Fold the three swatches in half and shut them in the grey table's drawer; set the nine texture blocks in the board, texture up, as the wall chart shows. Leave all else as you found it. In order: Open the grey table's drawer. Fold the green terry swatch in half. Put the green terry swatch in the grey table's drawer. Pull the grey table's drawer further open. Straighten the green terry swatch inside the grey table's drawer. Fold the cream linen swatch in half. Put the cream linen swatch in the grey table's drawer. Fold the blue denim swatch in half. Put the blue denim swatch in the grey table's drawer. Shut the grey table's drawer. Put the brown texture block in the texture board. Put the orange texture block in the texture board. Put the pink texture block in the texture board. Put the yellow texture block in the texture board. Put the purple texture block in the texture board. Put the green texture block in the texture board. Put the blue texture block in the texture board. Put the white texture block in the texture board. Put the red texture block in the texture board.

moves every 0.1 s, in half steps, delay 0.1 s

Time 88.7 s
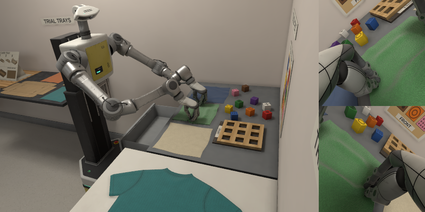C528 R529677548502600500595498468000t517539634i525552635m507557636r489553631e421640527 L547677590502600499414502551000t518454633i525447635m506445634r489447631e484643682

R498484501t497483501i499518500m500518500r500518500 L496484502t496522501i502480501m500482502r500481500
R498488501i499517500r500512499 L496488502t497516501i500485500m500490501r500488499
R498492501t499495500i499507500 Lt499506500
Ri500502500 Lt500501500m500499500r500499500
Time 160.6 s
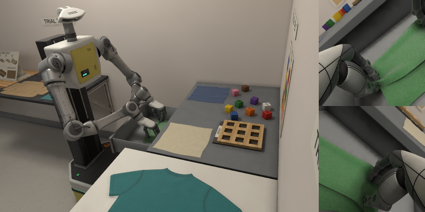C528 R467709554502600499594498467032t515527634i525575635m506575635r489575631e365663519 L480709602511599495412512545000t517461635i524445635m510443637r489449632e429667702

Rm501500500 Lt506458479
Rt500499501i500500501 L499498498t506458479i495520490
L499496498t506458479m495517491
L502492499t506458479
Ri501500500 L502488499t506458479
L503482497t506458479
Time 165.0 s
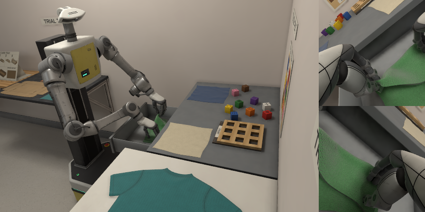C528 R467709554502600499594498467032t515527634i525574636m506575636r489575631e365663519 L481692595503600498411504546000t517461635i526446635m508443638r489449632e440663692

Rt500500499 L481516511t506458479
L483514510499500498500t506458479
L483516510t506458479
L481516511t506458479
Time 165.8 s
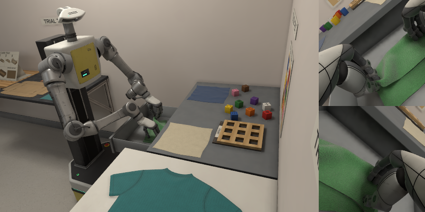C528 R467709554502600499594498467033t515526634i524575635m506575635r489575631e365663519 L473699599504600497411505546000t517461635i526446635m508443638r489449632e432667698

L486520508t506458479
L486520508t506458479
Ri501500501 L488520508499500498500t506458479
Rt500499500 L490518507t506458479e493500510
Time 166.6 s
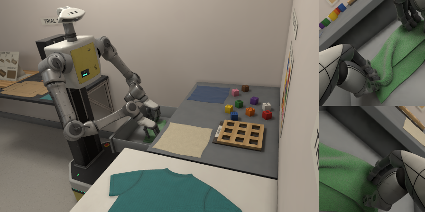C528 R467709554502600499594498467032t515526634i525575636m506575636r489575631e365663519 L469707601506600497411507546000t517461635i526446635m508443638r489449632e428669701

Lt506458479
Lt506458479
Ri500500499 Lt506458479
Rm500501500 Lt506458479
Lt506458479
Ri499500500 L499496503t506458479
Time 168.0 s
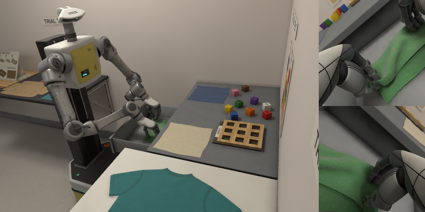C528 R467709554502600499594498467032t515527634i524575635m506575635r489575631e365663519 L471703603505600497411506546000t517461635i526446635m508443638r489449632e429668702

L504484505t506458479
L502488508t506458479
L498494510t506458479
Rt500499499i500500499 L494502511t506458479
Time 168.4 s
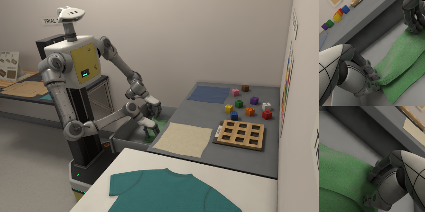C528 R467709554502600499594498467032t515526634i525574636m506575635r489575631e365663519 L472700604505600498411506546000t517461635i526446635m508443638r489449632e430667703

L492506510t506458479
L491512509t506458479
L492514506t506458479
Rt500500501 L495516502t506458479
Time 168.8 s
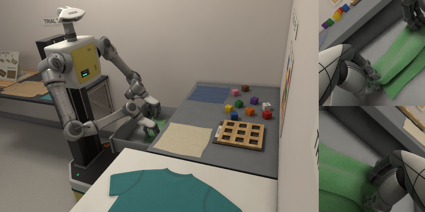C528 R467709555502600499594498467032t515526633i525574635m506575635r489575631e365663519 L470702606505600498411506546000t517460635i526446635m508443638r489449632e428667705

L496516500t506458479
Ri499501501 L496512500499502498500t506458479e500498504
L496510500t506458479e500498504
L496506502499500498500t506458479e499500503
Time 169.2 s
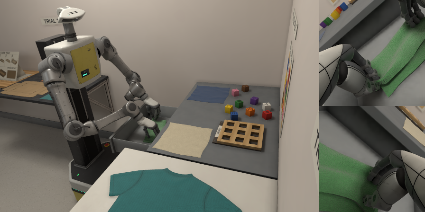C528 R467709554502600499594498467032t515527634i525575635m506575635r489575631e365663519 L470705606506600497412506546000t517460635i526446635m508443638r489449632e428668705

Ri500501500 L498504501t506458479
L498502501t506458479
Lt506458479
Lt506458479
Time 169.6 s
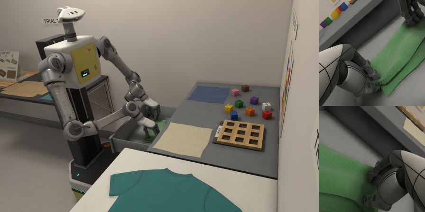C528 R467709555502600499594498467032t515527634i524575636m506575635r489575631e365663519 L469706606506600497412507546000t517460635i526446635m508443638r489449632e427668706

Lt506458479
Lt506459479
Ri501501500m500499500 Lt504468486i496512494m497510494r500494501
Rm500499500 L496498502t500493496i499492500m499492498r500486501
Rm500501500 L495498502t497516499i501476501m499475500r500476500
Rm500501500 Lt496524499i500479500m500479499r500476499
L496500502t496524500i499480499m499485498r500485499
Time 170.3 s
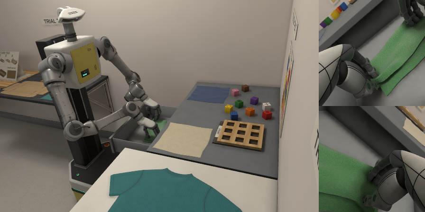C528 R467709554502600499594498467032t515526634i525575635m506575635r489575631e365663519 L469706606506600497412507546011t517460633i525435636m507432637r489434632e427668706

L496500502t498510500i499491499m500494498r500491499
Lt500502500i500496500r500496500
hold
Lt500499500
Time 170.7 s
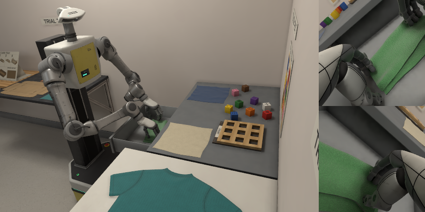C528 R467709554502600499594498467032t515527634i525575635m506575635r489575631e365663519 L469706606506600497412507546049t513482634i525417635m507417635r489416631e426668706

Ri499500500
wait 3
L497498499
hold
Rm500500501
Ri501500500
hold
hold
R498490501 L498488501
R498478501m500501500 L498474501
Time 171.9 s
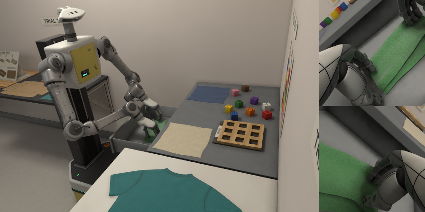C528 R467709554502600499594498467032t515527634i525575635m506575636r489575631e365663519 L468706606506600497412507546049t513482634i525417635m507417635r489416631e426668706

R498462501 L498456501
R499448498m500500499 L498446501
R500436496 L504436494e530488484
R498428492 L510430484e540486473
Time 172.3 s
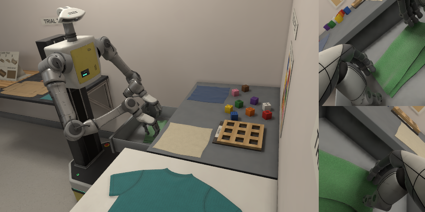C528 R467700554502600499594498467033t515526634i525575635m506575635r489575631e366662518 L468697606506600497412507546049t513482634i525417635m507417635r489416631e428667705

R498426486500500500500 L521432473501502502500
R500426480e516474473 L530436464
R499428478499500498500e515472471 L534438458501502502500
R500428476 L534438458501502502500
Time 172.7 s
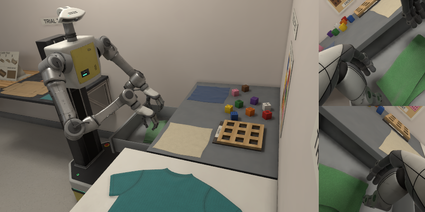C528 R467685551502600499594498467033t515526634i525575635m506575635r489575631e369657514 L474684600505600497412506547049t513482634i525417635m507417635r489416631e437664698

R500430476 L534438458501502502500
R501432473 L536438459501502502500
R511442471 L538446458
R522454466 L544456456
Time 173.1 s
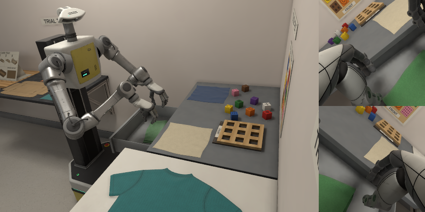C528 R467671545503600499594497467033t515526634i525575635m506575635r489575631e372652508 L481671591503600498413504548049t513482634i525417635m507417635r489416631e447659686

R536470459 L550470455500502500500e540466453
R545482455 L555482453e536466455
R552490454 L559490451500500500500e529468454
R553492452 L561492450500500500500e525468453
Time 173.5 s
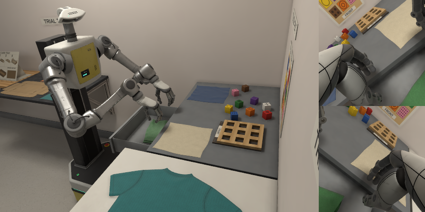C528 R476666537502600499594498467033t515526634i525575635m506575635r489575631e376646505 L492666581502600499413503549049t513482634i525417635m507417635r489416631e455653676

R555494451 L560492448e524468452
R555494451499498498500 L561494450
R555494453 L561496450
R555494451 L561494450499502498500
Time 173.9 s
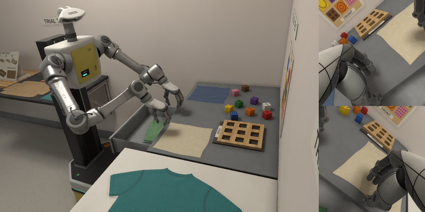C528 R487665526502600499595498468033t515526634i525575635m506575635r489575631e382640504 L505665570502600499413502549049t513482634i525417635m507417635r489416631e461646666

R550494455502500499500e532470498 L556494455
R545494460 L551496457
R539494465 L543496465497500499500
R533496472 L535496471
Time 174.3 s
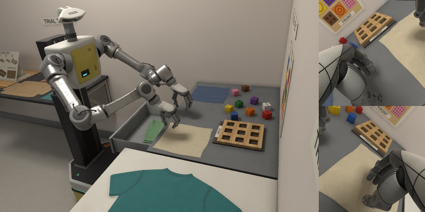C528 R498664516502600500595499468033t515526634i525575635m506575635r489575631e388634503 L517664560501600499414502550049t513482634i525417635m507417635r489416631e464638655

R524496480 L528496480
R516496486 L518498487
R508496494 L508498494500500500500
R502496499 L502498499
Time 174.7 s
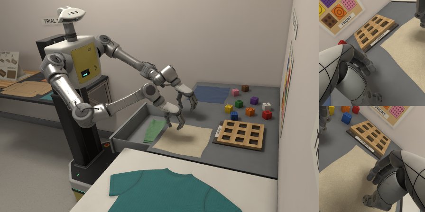C528 R503664512502600500595498468033t515526634i525575635m506575635r489575631e392631504 L523664556501600499414501550049t513482634i525417635m507417635r489416631e465634649

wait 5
R499498503
hold
hold
hold
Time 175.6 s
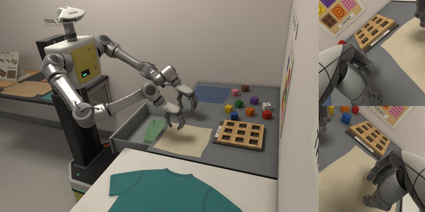C528 R503664512502600500595498468033t515526634i525575635m506575635r489575631e392631504 L523664556501600499414502550049t513482634i525417635m507417635r489416631e465634649

B501493500
B503479501
R497498499500498500500 B505463501
B506453501
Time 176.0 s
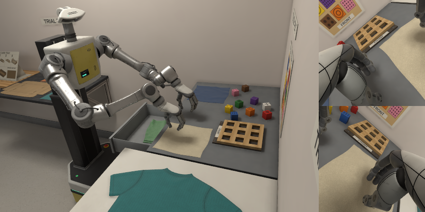C528 R502664509502600499595498468033t515526634i525575635m506575635r489575631e391631501 L522663552501600498413502550049t513482634i525417635m507417635r489416631e464634645

B506450501
B506454501
B504466501
B502483501
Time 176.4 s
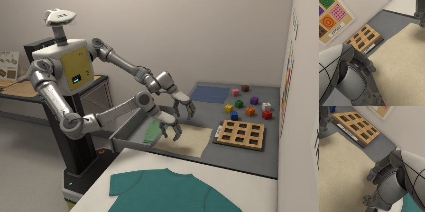C528 R496664486502600500595498469033t515526634i525575635m506575635r489575631e385631479 L515664530501600500413501550049t513482634i525417635m507417635r489416631e457634624

hold
hold
hold
hold
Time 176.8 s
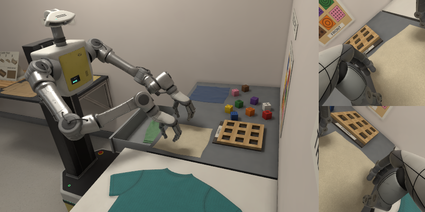C528 R496664488502600500595498470033t515526634i525575635m506575635r489575631e385631478 L516664532501600499413502550049t513482634i525417635m507417635r489416631e457634624

hold
hold
hold
hold
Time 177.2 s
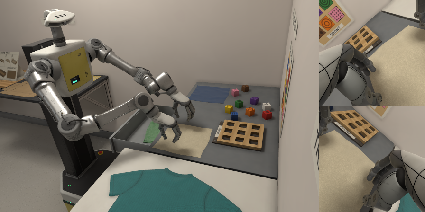C528 R496664487502600500595498469033t515526634i525575635m506575635r489575631e385631478 L515664530501600499413502550049t513482634i525417635m507417635r489416631e457634623

L499498503
R498498501
Rt500499500i500501500m500501500r500501500 Lt500497500i500503500m500502500r500503500
R503502501 L503502501t501495500i500505500m500504500r500505500
R506508499r500501500 L508508499i500505500m500504500r500505500
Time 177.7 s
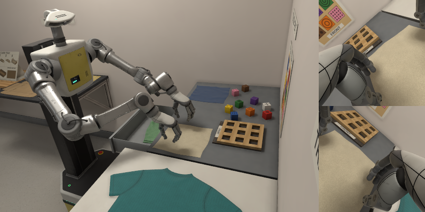C528 R496664487502600500595498469034t514526634i525576635m506576635r488576631e385631478 L516664530501600499413502550044t514479634i525420635m507419635r489419632e457634623

R510512498 L512514497t501496500i500505500m500504500r500504500
R514516496 L514516496t500499500i500501500m499500500r500503500
R516520497 L516520493t501489498i499506499m500503500
R518522496 L518522492t500499500i500501500m500502500
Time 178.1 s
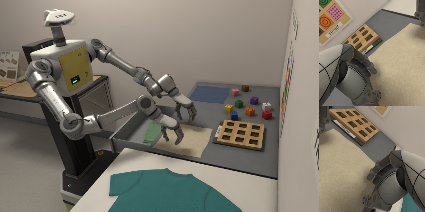C528 R499667486502600500595498470034t514525634i525576635m507576635r488576631e386632479 L518667529501600499413501550037t514476634i525423635m506421635r489423631e457633621

R517522494498502501500 L516524493t500496500i500503500
R514522496 L515522495t499504501i500498500
R508522499 L510522498499502498500
R504520498 L506520499i500498500
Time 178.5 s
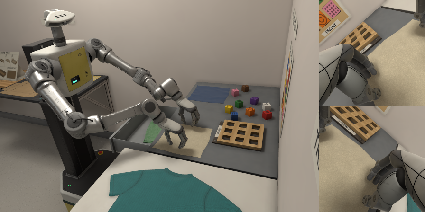C528 R502673485501600500595499469034t514525634i525576635m507576635r488576631e389632482 L522672527501600499413501550032t515473634i524425635m506424635r489424631e456633618

R500518500 L501520502
R499514503 L499516503
R499510503 L496512502
R499506503 L498506501
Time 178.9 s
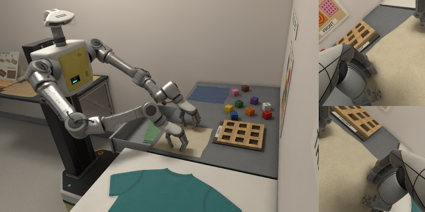C528 R503677484501600499595499469034t514525634i525576635m507576635r488576631e389633484 L523677527502600499414502551035t514475634i525424635m506424635r489424631e455634617

hold
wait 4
L498498505
hold
hold
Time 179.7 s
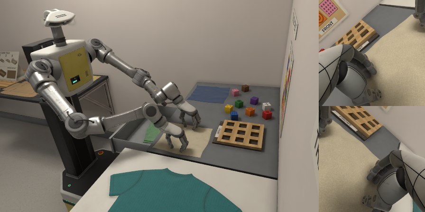C528 R503677484501600499595499469034t514525634i525576635m507576635r488576631e389634484 L523677528502600499414502551035t514475634i525424635m506424635r489424631e455634618

L498496501
hold
hold
R498500501 L498502501
R498504501 L498506501
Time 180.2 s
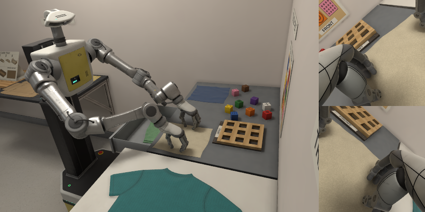C528 R503677484501600499595499469034t514525634i525576635m507576635r488576631e389634484 L523677527502600499414502551035t514475634i525424635m506424635r489424631e455634618

L498508501
R497502503 L496510502
R499502503
hold
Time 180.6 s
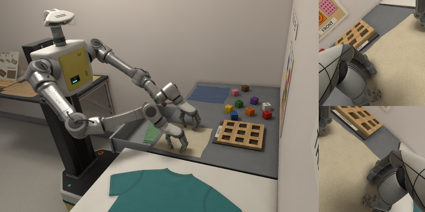C528 R502678484501600499595498469034t515526634i525576635m507576635r488576631e389634484 L523678527502600499414502551034t515474634i525424635m506424635r489424631e454634617

R501504502 L498508501
hold
hold
L498506501
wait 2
Rt500503500i499497500m500498500r500497500 Lt500498500i500502500m500502500r500503500
Rt501505500i499495500m500496500r500495500 Lt501496500i500504500m500504500r500505500
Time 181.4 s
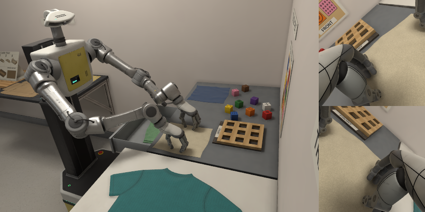C528 R503678484501600499595499469035t514525634i525576635m507576635r488576631e390634485 L523678527501600499414502551035t514475634i525424635m506424635r489424631e454634617

Ri500495500m500496500r500495500 Lm500504500r500505500
Rt501506500i500495500m500496500r500495500 Li500504500m500504500r500505500
Rt501506500i500495500m500496500r500495500 Lt501495500i500504500m500504500r500505500
Rt500502499i500495500m500496500r500495500 Li500504500m500504500r500505500
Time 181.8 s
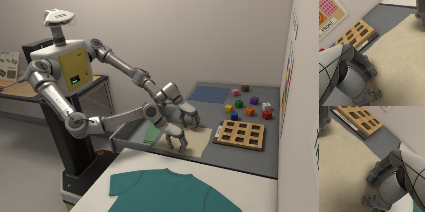C528 R502678484501600499595499469027t515526635i525569635m506571635r489570631e390634485 L523678527501600499414502551029t515474634i525429635m506429635r489430631e454634617

Ri500495500m500496500r500495500 Lt501495500i500504500m500504500r500505500
Ri500495500m500495500r500495500 Lt501494500i500504500m500504500r500505500
Ri500494500m500495500r500495500 Lt501493499i500504500m500504500r500506500
Rt500501500i500494499m500495500r500495500 Lt501492499i500504500m500504500r500506500
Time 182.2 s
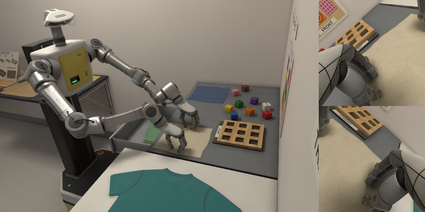C528 R503678484501600499595499469023t515526634i525564636m506566635r489564631e390634485 L523678527501600499414501551024t515473635i525434635m506433635r489436632e454634617

Ri500495499m500495500r500495500 Lt502491499i500504500m500504500r500506500
Ri500499499m500495500r500494500 Li500504500m500504500r500506500
Rm500495500r500494500 Lt502490499i500505500m500504500r500506500
Ri500501500m500495500r500494500 Lt502490499i500505500m500504500r500505500
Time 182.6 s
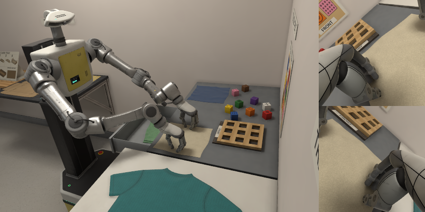C528 R503678484501600499595498469016t515528634i525560635m506559635r489556632e390634485 L523678527501600499414501551017t515472635i525439635m506439635r489445632e455634617

Rm500494499 Lt501494499i500505500m500505500
Rt501505500i500499500m500498499r500501500 Li500505500m500505500
Rt502521495i498491497m499495497r500501500 Li500505499m500505500
Rt504534489i497483493m499492496 Li500505499m500505500
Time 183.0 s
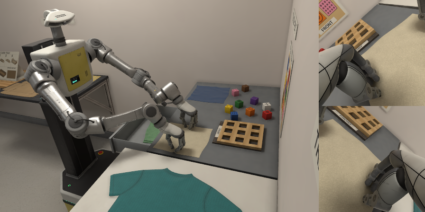C528 R503678484501600499595498469014t515528634i525561635m507555635r489552632e390634485 L523678527501600499414501551012t515472635i525445636m506444635r489449632e455634617

Rt504538484i497481491m499490495r500499500 Lt502481496i499506498m500502499
Rt503529487m500490495r500498500 Lt504466489i497512494m499505496
R497504499t503527487i499484493m500489495 Lt506455481i495518491m499508494
Rt502524488 Lt504464483m499508496
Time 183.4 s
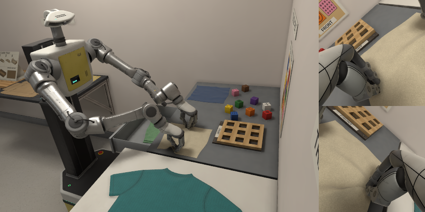C528 R503679484501600499595499469000t518546630i519555633m506548632r489552632e390634485 L523678527501600499414501551000t517462633i525452633m506450634r489449632e454634617

Rt502525488i501482492m499493498 Lt504469484
Rt503526487i499481491 Lt503470485i494519490
Rt503526487i498480491m499493497 Lt503469484
Rt503527487 Lt504469484r500498500
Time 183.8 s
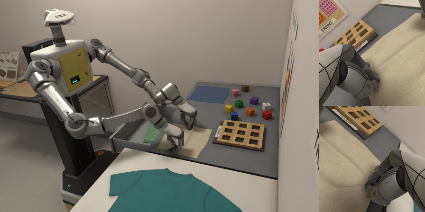C528 R502679484501600499595498469000t518546631i525554634m507546633r489551632e389634484 L523678527502600499414502551000t518456632i525449635m504454632r489451631e454634617

R499502503t503527487 Lt504469484m501504498
Rt503526487 Lt503470484
Rt503526486i494480490 Lt503470484
Rt503526486 Lt503470484
Rt503526486 Lt503470484
Rt503526486 Lt503470484
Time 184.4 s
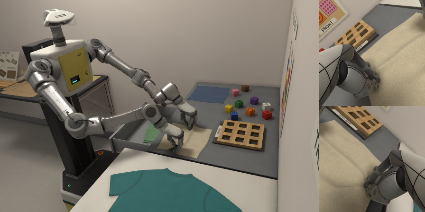C528 R502678484501600499595498469000t518547631i525553635m505543631r488551632e389634484 L523678527502600499414502551000t518455632i525449635m504455632r489450630e454634617

Rt503526486 Lt503470484m501504498
Rt503526486 Lt503470484
Rt503526486 Lt503470484
R500500504t502524488i495482492m501499499r500502500 L501500502t503472486i494518491m501503498r500497501
R500492504t500508496i498496498m501510503r500507501 L499492503t500488494i499501499m502491502r500488502
R499484503t497485502i500517501m501529505r500520501 L499484503t497512501i500483501m502473504r500479502
R498478501t495473503i501522500m501535504r500523500 L499480503t496525503i501473501m501467504r500475500
R496480502i500522500m501524503r500522499 L497480503t496525503i500478501m501477502r500485499
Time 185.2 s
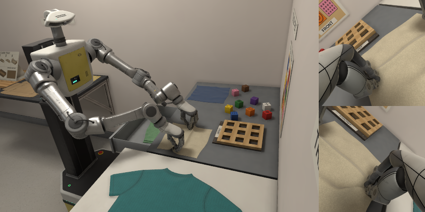C528 R503677484501600499595499469000t518547631i525558636m506552633r488560632e389634484 L523677527501600499414502551000t518455631i526444636m506444634r489438632e455634617

R497486503i500514500m500513500r500512499 L496486502i499485500m500488500r500490499
R499492503r500506499 L499492503r500494500
Lm500498500
L499498503r500498500
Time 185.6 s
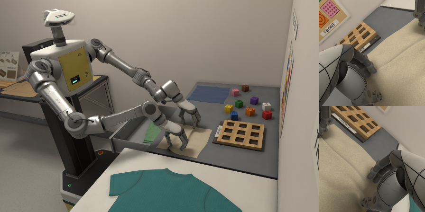C528 R502675484501600499595498469044t514521634i525581636m507581636r488581631e389633483 L523675527502600499414502551044t514479634i525419636m506419635r489420631e455633617

hold
hold
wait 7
R499490503 L498490501
R497482503 L496482502
